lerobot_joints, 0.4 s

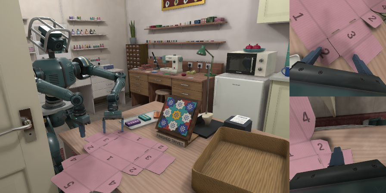R joints 102 24 -125 81 -72 63 -40, 524 -149 63, 0 0 -100, -100 1 0, 0. L joints 72 30 -94 87 66 -44 16, 558 42 18, 38 -41 -83, -74 -68 0, 100. Torso joints 355. Base. Camera 1399 -669 557, -60 74 -29, 78 62 -4
{"right_j1.pos": 102.3, "right_j2.pos": 24.3, "right_j3.pos": -124.9, "right_j4.pos": 81.3, "right_j5.pos": -72.4, "right_j6.pos": 63.3, "right_j7.pos": -40.5, "right_grip.pos": 0, "left_j1.pos": 72.1, "left_j2.pos": 30.0, "left_j3.pos": -93.5, "left_j4.pos": 86.8, "left_j5.pos": 65.8, "left_j6.pos": -44.0, "left_j7.pos": 16.1, "left_grip.pos": 91, "t1.pos": 355.2, "forward.pos": 0.0, "left.pos": 0.0, "turn_left.pos": 0.0}

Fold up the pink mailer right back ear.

{"right_j1.pos": 100.6, "right_j2.pos": 23.7, "right_j3.pos": -125.0, "right_j4.pos": 79.8, "right_j5.pos": -72.9, "right_j6.pos": 62.4, "right_j7.pos": -41.5, "right_grip.pos": 0, "left_j1.pos": 74.0, "left_j2.pos": 25.6, "left_j3.pos": -91.5, "left_j4.pos": 81.0, "left_j5.pos": 67.4, "left_j6.pos": -47.0, "left_j7.pos": 17.5, "left_grip.pos": 99, "t1.pos": 354.9, "forward.pos": -0.1, "left.pos": 0.1, "turn_left.pos": 0.0}
